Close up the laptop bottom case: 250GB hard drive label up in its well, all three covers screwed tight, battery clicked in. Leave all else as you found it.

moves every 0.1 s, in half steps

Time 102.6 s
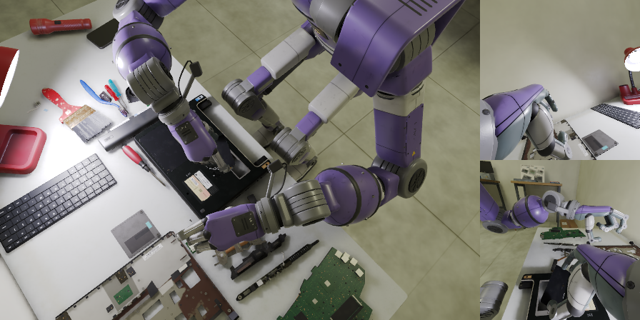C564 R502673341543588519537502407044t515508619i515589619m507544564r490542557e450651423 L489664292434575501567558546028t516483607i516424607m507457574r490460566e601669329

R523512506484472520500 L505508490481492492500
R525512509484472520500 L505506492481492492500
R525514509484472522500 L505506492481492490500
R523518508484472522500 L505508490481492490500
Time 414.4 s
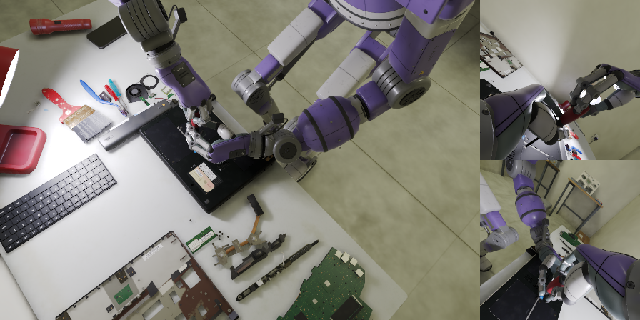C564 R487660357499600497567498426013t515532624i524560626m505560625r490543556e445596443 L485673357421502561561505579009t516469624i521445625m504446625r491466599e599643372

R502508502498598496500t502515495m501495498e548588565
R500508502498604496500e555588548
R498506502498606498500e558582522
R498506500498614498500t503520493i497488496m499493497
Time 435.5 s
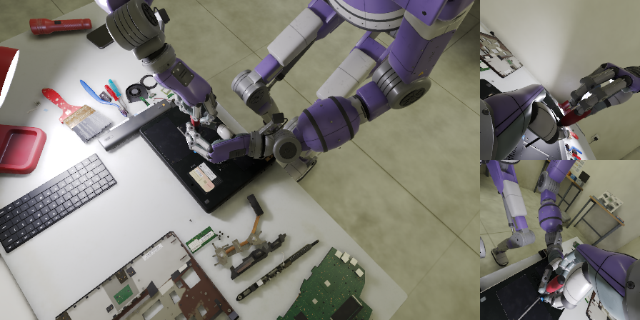C564 R486659358499600496594499465039t515520625i524574625m506574626r490540566e446599438 L485673357421502561561505579009t516470625i521445625m504446625r490465599e599643372

R502498498502386502500
R502498498502386504500e515488393
R500498498502388504500
R500498498501386506500e527474396
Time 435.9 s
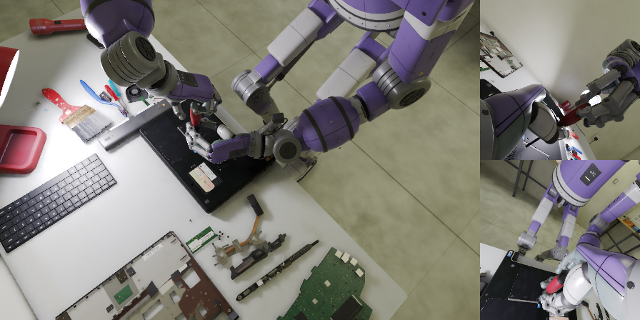C564 R486659358500600496589502545039t515520625i524574625m506574626r490540566e449597417 L485673357421502561561505579009t516470625i521445625m504446625r490465599e599644372

R502498498501386506500
R500498498501388506500e533472415
R500500498501388506500
R500498498501386506500
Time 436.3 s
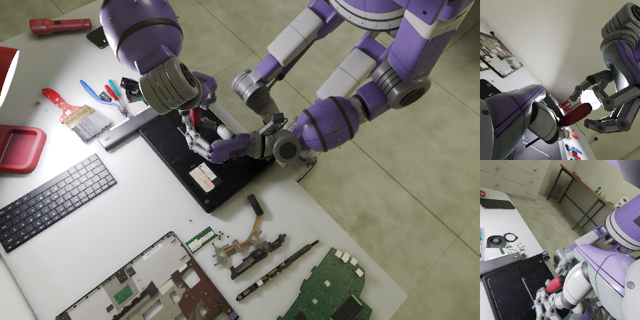C564 R486659358500600496538504592039t515520625i524574625m506574626r490540566e455592400 L485673357421502561561505579009t516470625i521445625m504446625r490465599e599643372

R502498498501386506500e526460442
R502498498501410506500e517452453
R500500500502446504500
R500500500500476502500
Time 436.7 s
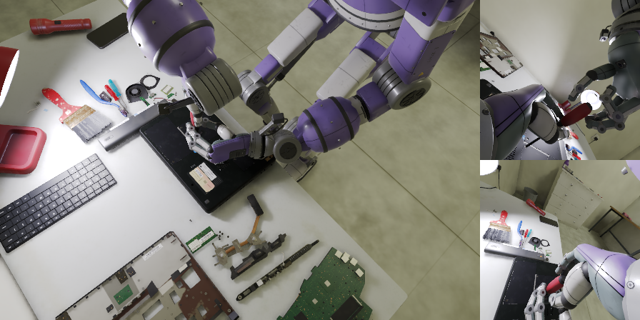C564 R487659358499600496475503597039t515520625i524574625m506574626r490540566e458585391 L485673357421502561561505579009t516470625i521445625m504446625r490465599e599644372

R500500500500492500500
hold
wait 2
Rt500506500i500495500m500493499
R502502498500502500500t500512500i500490500m500488499
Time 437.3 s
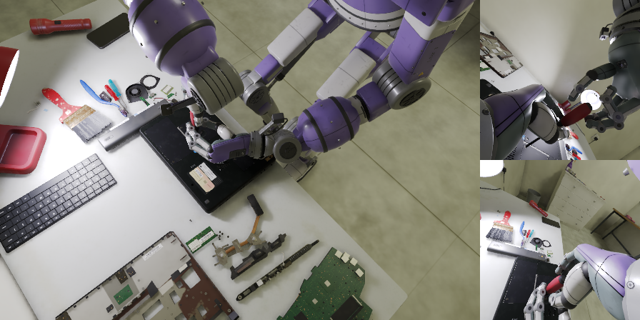C564 R487659358500600496471503596039t515520625i524574625m506574626r490540566e459585391 L485673357421502561561505579009t516470625i521445625m504446625r490465599e599644372

R502504496t500512500i500489500m500488500
R502504496t500505500i500493500m500495500
R500504498t500504500i500495500m500497500
R500506500500502500500t501506498i500498499m500497498
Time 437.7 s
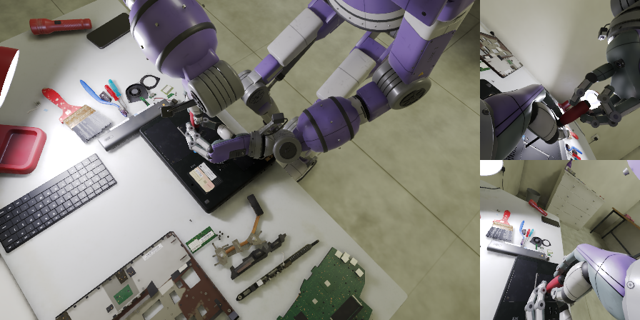C564 R487660357500600496472503596017t515530625i524563625m506562625r490540566e459586391 L485673357421502561561505579009t516470625i521445625m504446625r490465599e599644372

Rt502518494i499493498m500492497r500500497
R500506500t503523491i498490496m499490495
Rt503523491i498488496m499489495r500500497
R500506500500502500500i498487496r500500497
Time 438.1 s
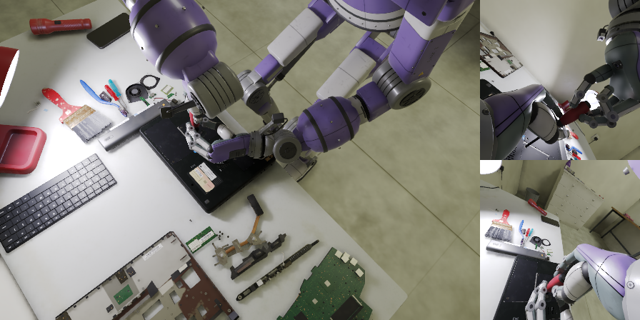C564 R487660357500600497473503596012t515534623i524563625m505560624r490540563e459586391 L485673357421502561561505579009t516470625i521445625m504446625r490465599e599644372

Rt503526489i498485495m500488495r500500497 Li500501500
R502504500t503529487i497483494m500487494r500500497
Rt503529486r500500497
Rt503527488i497484494 Li500502499
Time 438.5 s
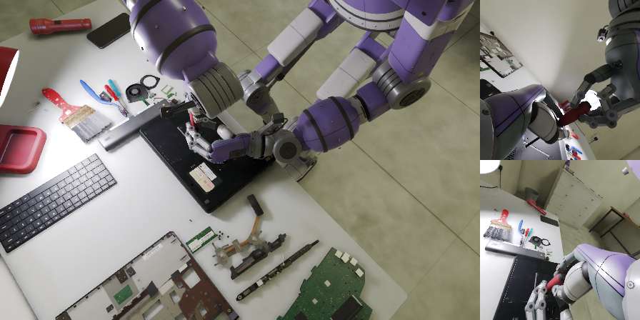C564 R487660357499600497474503596011t515535623i524563625m506560624r490540559e459586391 L485673357421502561561505579009t516470625i521446626m504446625r490465599e599644372

Rt503525489m500488494r500501498
Rt502523490i498485495m500489495r500501498
R500504500500508500500t502521492i498487496m500490496 Li500500499
R498504498498546498500t502520492m500491496r500501499
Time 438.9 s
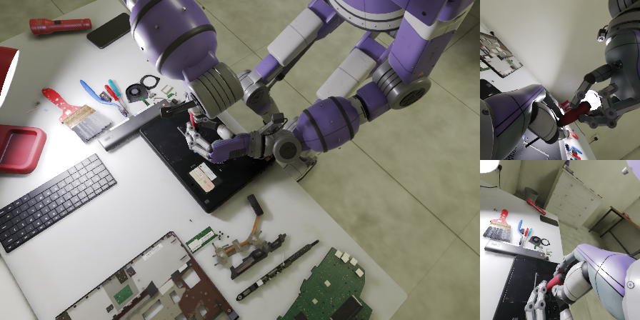C564 R487660357499600497476503597012t515534623i524563625m506560624r490541557e459586391 L485673357421502561561505579009t516470625i521446625m504446625r490465599e599644372

R498506498498588496500t502519493i498488496e485518529 Li501499500
R496506498498610496500t501518493r499502499 Li501499501
R496506498498614496500i498489496 Li500501501
R498506500499614494500m499492497e465522565 Li499500501
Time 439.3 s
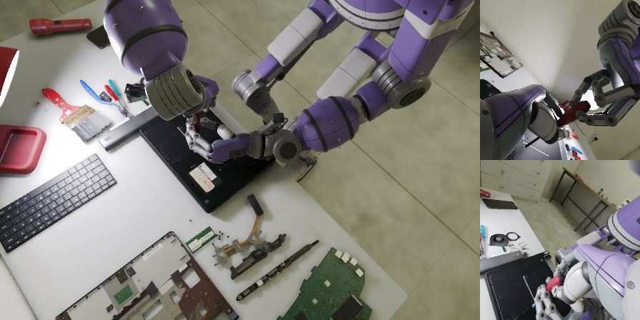C564 R487660357499600496544504590012t515534623i524562625m506560624r489543556e455591399 L485673357421502561561505579010t516470625i522445625m504446625r490465599e599643372

R496506500499616494500t502522491i497488496m499490496
R496506500498616496500t503526489i497486495m499489495
R496506502498616496500t504528487i498484494m500488494e466514597
R496506502499614494500t504529487i498484494m500487494 Li500501499
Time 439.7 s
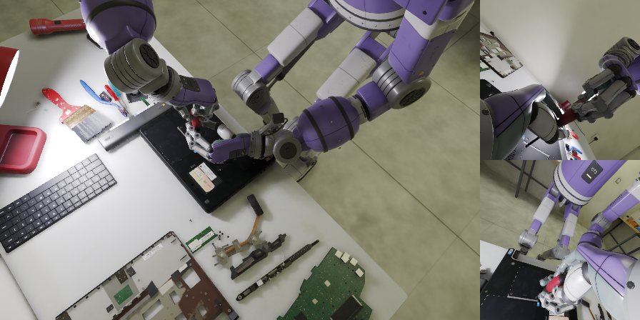C564 R487660357499600496596502527012t515534623i524562625m506559624r489543556e448594416 L485673357421502561561505579010t516470625i521445626m504446625r490465599e599643372

R496506502499612494500e476506602
R496506504498610496500
R496508504498608496500t503526489i497485495m499488495
R497508506498604496500t503524490i497486495m499489495
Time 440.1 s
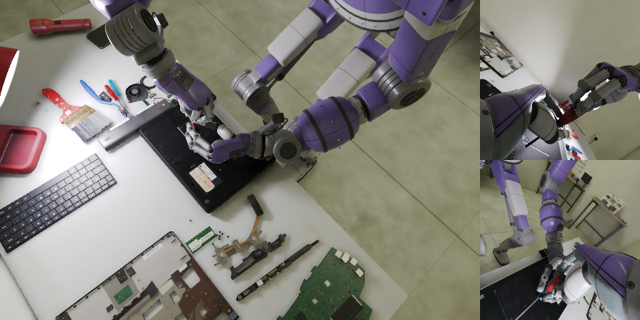C564 R486660357499600496587499450011t515534623i524562625m506559624r489543556e444594436 L485673357421502561561505579009t516470625i521446625m504446625r490465599e599644372

R499508506499600494500t503523491e513530576
R504508504499596494500t503522491i498487495m500491496e539574574
R502508504498602496500e563606569
R499508506500608498500e570604547
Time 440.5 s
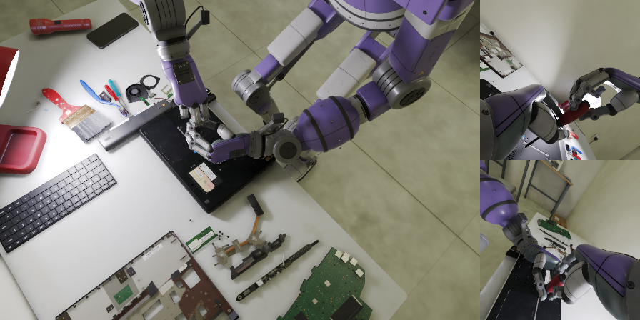C564 R487660357500600496540497409011t515534623i524562625m505559624r489543556e451606451 L485673357421502561561505579009t516470625i521446625m504446625r490465599e599643372

R498508504500612498500t503524490i498486495m500490495
R498506502498614498500t503526489i497485495m500489495
R500506502498614498500
R502506502500614498500e590586443
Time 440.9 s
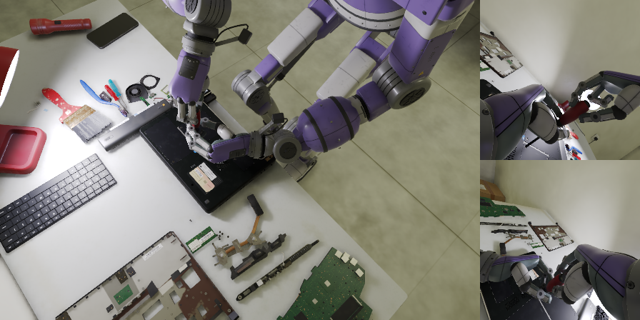C564 R486661358500600495452496412011t515534623i523563625m506559624r489543556e466626450 L485673357421502561561505579009t516470625i521446625m504446625r490465599e599643372

R504506502500614496500
R504506502500596498500t503525489e579554430
R504506502502550500500 Li500501500
Rt502524490
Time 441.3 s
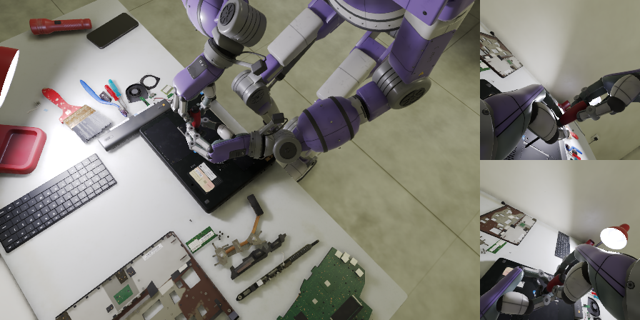C564 R487661358500600495410497456011t515534623i523563625m506559624r489543556e481637437 L485673357421502561561505579009t516470625i521446625m504446625r490465599e599643372

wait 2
R500500500500500500500
Li500499500
Li500499500
Li501500500
R500502500t501516495i499490497m500493497 Li500501500
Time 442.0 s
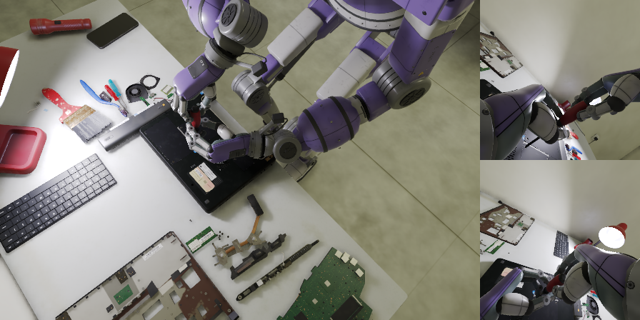C564 R487660358499600495409497458012t515534623i523563625m506559624r489543556e481637437 L485673357421502561561505579010t516470625i521445625m504446625r490465599e599643372

R500504500t500504499i500498499m500498499
R500506500502498500500t500499500i500501500m500501500
Rt500499500i499502500m500502500
R500504500500498500500t500499499i499502500m500503500
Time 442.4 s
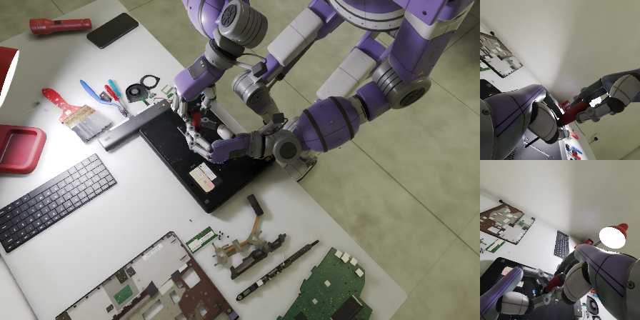C564 R487661358499600496410497457015t515532623i523565625m506560624r489543556e481637437 L485673357421502561561505579009t516470625i521446625m504446625r490465599e599643372

Rt500498500i500502500m500503500
R500500500500486500500t500492500i500507500m500508500r500499502
R498496500500446502500t500488501i501510501m500511501r500499505
R498490500500408504500i500507501m500510501e419446564
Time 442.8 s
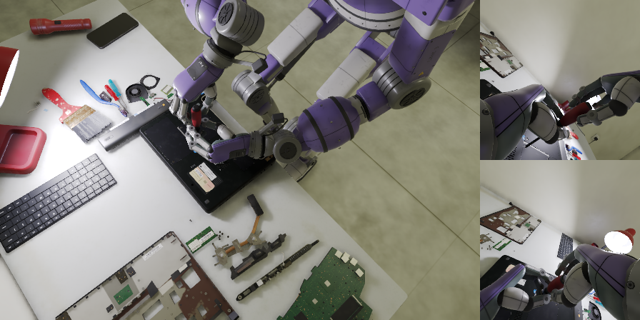C564 R487661358499600496418497442030t515525624i523572625m506569625r489543558e477635441 L485673357421502561561505579009t516470625i521446625m504446625r490465599e599643372

R498488500502390504500r501499505e405422569
R500490500502386502500r501499505e410412557
R500494500500384502500r500499504e419408544
R498496502500388502500r500499503
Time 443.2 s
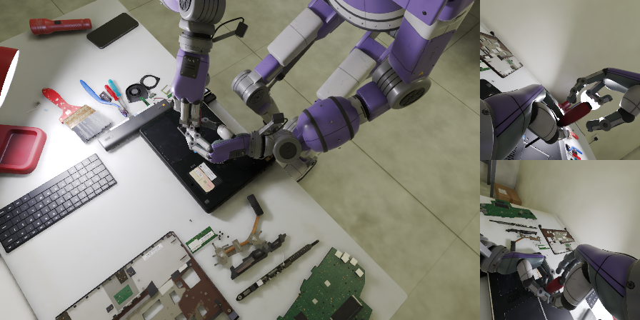C564 R487660358498600497487497401040t515520624i523575626m506574625r490541564e459618452 L485673357421502561561505579009t516470625i521446625m504446625r490465599e599643372

R496496502500392502500r500499502
R498498500500400500500
R496498498500400500500e460440454
R496498496500398502500
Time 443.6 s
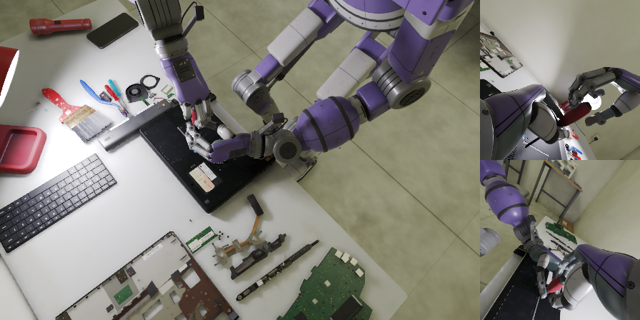C564 R487659359499600497551498414040t515519624i523575626m506574625r490540566e448603448 L485673357421502561561505579009t516470625i521446625m504446625r490465599e599643372

R498498496500396502500
R500498498502390502500
R500498498502388502500
R500498498502384504500e511490393
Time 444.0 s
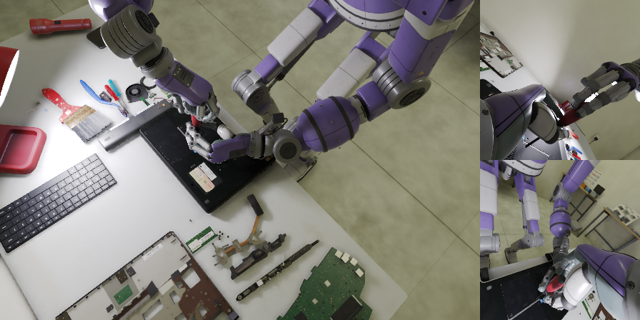C564 R486659358499600496599500484040t515519624i523575626m506574625r490540566e447600431 L485673357421502561561505579009t516470625i521446625m504446625r490465599e599643372

R502498498502382504500
R502498498502384504500e523476392
R502498498502382504500
R500498498501384506500e531470409
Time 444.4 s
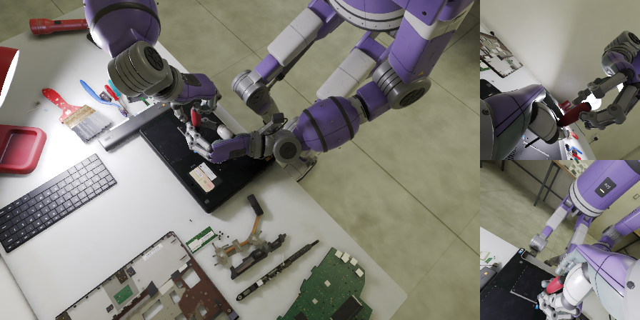C564 R486659358501600495576502564040t515519624i523575626m506574625r490540566e451596410 L485673357421502561561505579009t516470625i521446625m504446625r490465599e599643372

R500500498501386508500
R500500498501384508500e529464431
R502500500501386506500e524454438
R502498500501384506500
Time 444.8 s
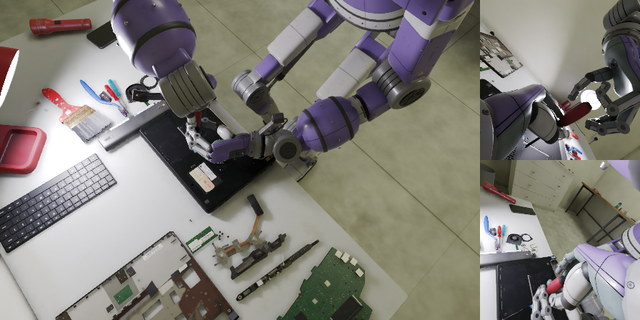C564 R487659358500600496502504600040t515519624i523575626m506574625r490540566e457589395 L485673357421502561561505579009t516470625i521446625m504446625r490465599e599643372

R500498500501412506500
R500498500502448504500
R500500500502478502500
hold
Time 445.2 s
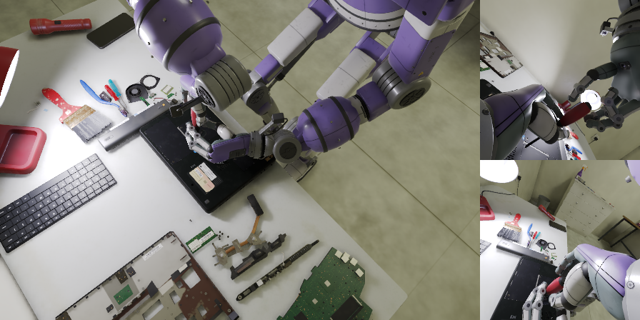C564 R487659358499600496459503591040t515519624i523575626m506574625r490540566e459586391 L485673357421502561561505579009t516470625i521446625m504446625r490465599e599643372

R500500500500498500500
hold
Ri500498499
R502500498t500506500i500492499m501494500
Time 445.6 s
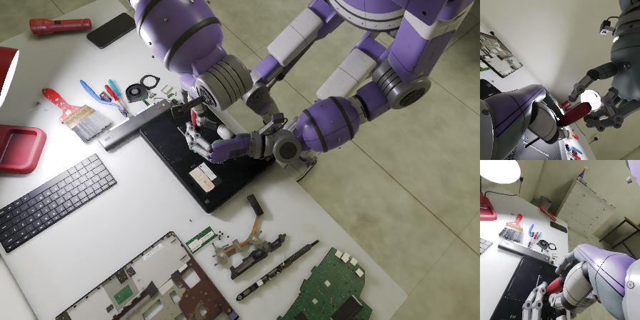C564 R487659358499600496458503591039t515519624i523574626m506574625r490540566e459586391 L485673357421502561561505579009t516470625i521446625m504446625r490465599e599643372

R504502496500502500500t500511500i501487500m501488500
R505504494t500511500m500488500
R505504494t500510500i500495500m500495500
R502504496t500503500i500496500m500495500
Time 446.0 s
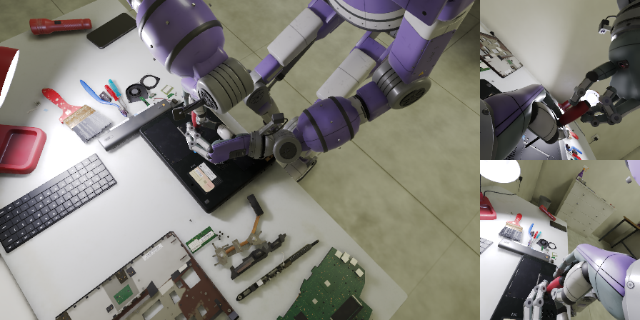C564 R487659357499600496459503591017t515530624i524562626m506563626r490540566e460586390 L485673357421502561561505579009t516470625i521446625m504446625r490465599e599643372

R502504498500502500500t500498500i499498500m500498500
R500506500t502515495i498490497m499489496r500500498 Lr500500501
R500506500t504532486i497484493m499483491r500500497
R500506500t505539480i497481491m499480489 Lr500500502
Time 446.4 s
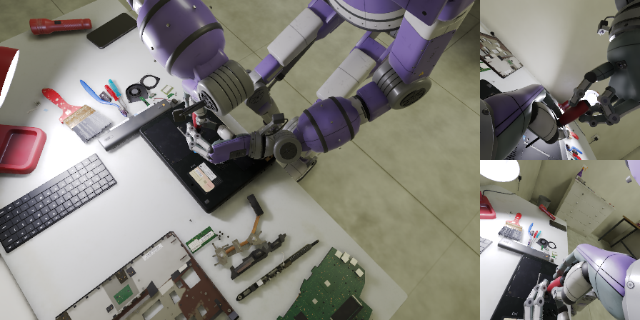C564 R488660357499600497460503591012t515532624i523559625m506561625r490540564e460587390 L485673357421502561561505579009t516470625i521446625m504446625r490466599e599643372

R500506500500502500500r500500497
Rt505539480i496481492m497479489r500500497 Lr500499502
Rt506537481i496483493
R502506500t506533484i497484494m497480491r500500497 Lr500498501
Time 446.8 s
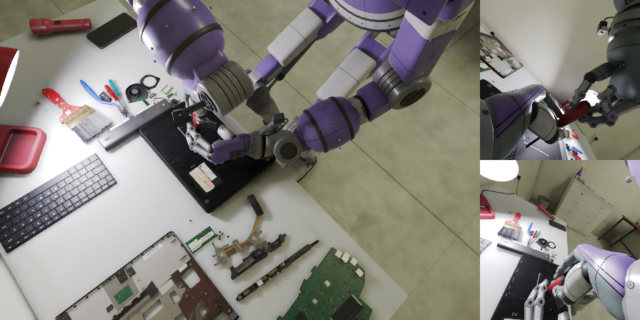C564 R487660357499600497460503592010t515534623i522559625m503561625r490540561e460587390 L485673357421502561561505579009t516470625i521446625m504446625r491466600e599643372

Rt504529487m502482492 Lr500497500
Rt501526489i497485494m502484493r500501497
R500506500500502500500t499523491i497487495m499486494 Lr499499499
Rt499520493i498489496m500487495r500501498 Lr499500500
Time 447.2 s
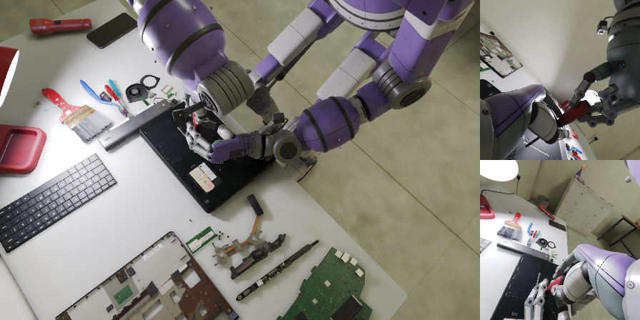C564 R488660357499600497461503592011t517534623i524558625m506561625r490541558e460587390 L485673357421502561561505579009t516470625i521446625m504446625r491464598e599643372

Rt499518493i498490496m499489495r500501499 Lr499501501
Rt499517494i498492497r500501499 Lr500502502
Ri498492497m500488495r500501499 Lr500503502
R498506502498534498500t500522491i498489496m500486494e495504508 Lr501503502
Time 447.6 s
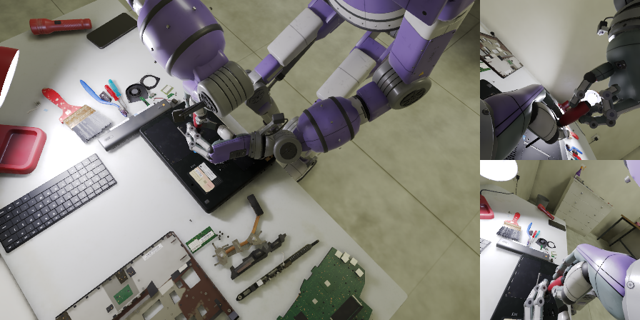C564 R488660357499600497461502592011t515533623i524558625m505561625r490542556e460587390 L485673357421502561561505579009t516470625i521446625m504446625r490466599e599643372

R496506502498582496500t501528488i498486494m500483492 Lr501501502
R496506504499614494500 Lr501499501
R496506504499620494500i497487495e471526553 L498500502r501496500
R496506504498620496500i496489496 Lr500494500
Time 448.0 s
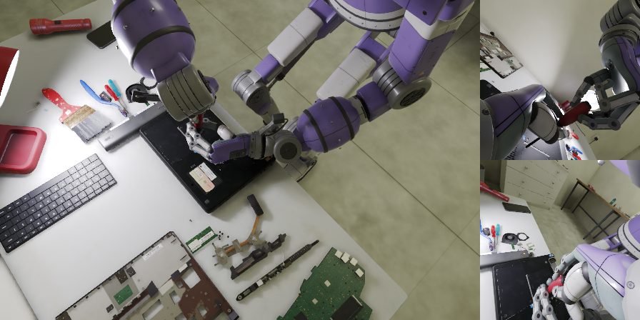C564 R487660357500600496519504598010t514533623i525556624m505562625r490543556e456591397 L485673357421502561561505579009t516470625i521446625m504446625r491468600e599643372

R496506504500622496500t502527489 Lr499493500
R498506504501622494500t502525490m500484493e461520591 Lr498495500
R498506504499620494500t502524490i498489496 Lr499498500
R498506504499620494500t502523491i498490496m500485493e469514607 Lr499503501
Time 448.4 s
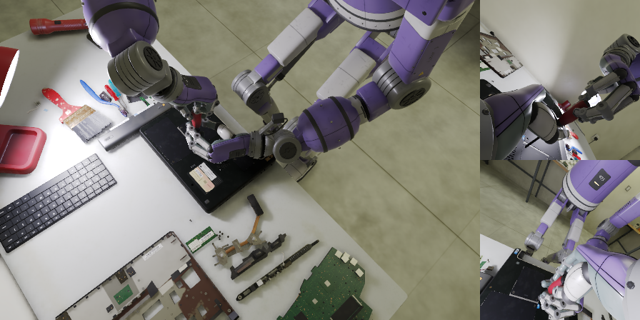C564 R487660358499600496593502537011t514533623i523557625m506562625r490543556e448595415 L485673357421502561561505579009t516470625i521446625m504446625r490461599e599644372

R498508504499620494500t502522491 Lr500506501
R500508502499620494500t502521492i498491497m499486494 Lr500506500
R502510502498612496500e491500594 Lr500505499
R502510502498610496500t502524491i498491496m500486494 Li500499500r501504498
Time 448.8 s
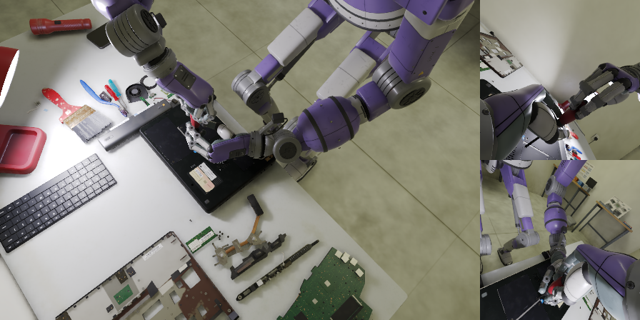C564 R487660358499600496589499455011t514533623i523557625m505561625r490543556e445596437 L485673357421502561561505579009t516470625i521446625m504446625r490467600e599643372

R504510502499600494500e513530576 Lr501500499
R504512500499598494500e539576574 Lr501498500
R502512500501602494500t505525490m499484492e556594564 Li500501500r500497501
R500512502500606496500t507527489i498491496m498481491
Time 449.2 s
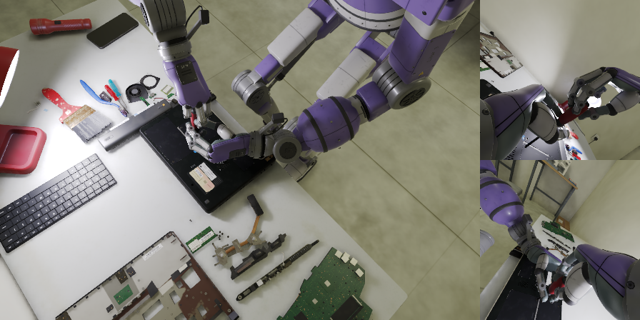C564 R488661358500600496546496411010t510533623i523555624m507563625r490543556e451607451 L485673357421502561561505579010t516470625i521445625m504446625r491467599e599643372

R500512500500610496500t509528488i498491496m498480491 Lr499498501
R498510498498618496500t511530487i498490496m498479490
R498510500498586498500t512531486m498478490 Li500502499
R498508502500540500500t514530487i499492497
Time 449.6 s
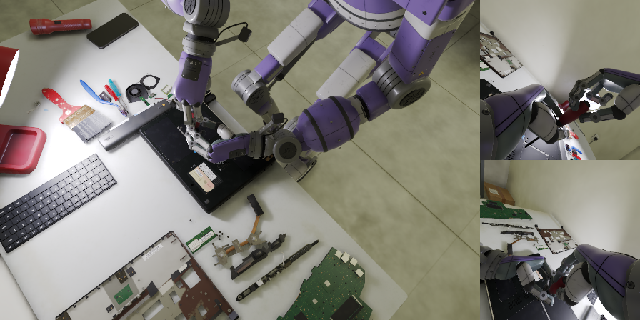C564 R488661357500600495466495406008t506534622i523553623m511563625r490543556e464624451 L485673357421502561561505579009t516470625i521446626m504446625r490465600e599643372

Rt516528488i499495498m494481492 Li500501499r500501500
Rt517525490i499497499
Rt517521493i499499500m495483493r500501500
Rt516520493m497483493
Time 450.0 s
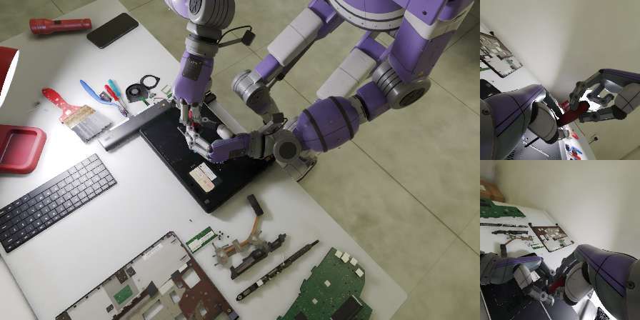C564 R488661357499600495461495408010t509534623i523554624m507564626r490543556e465625450 L485673357421502561561505579009t516470625i521446625m504446625r490466600e599643372

R500510502t515519493m498484493 Li500501500
Rt512518494 Li500502500
Rt510519493i499496498m499483493 Li500504500
Rt508523491i499494497m499482492
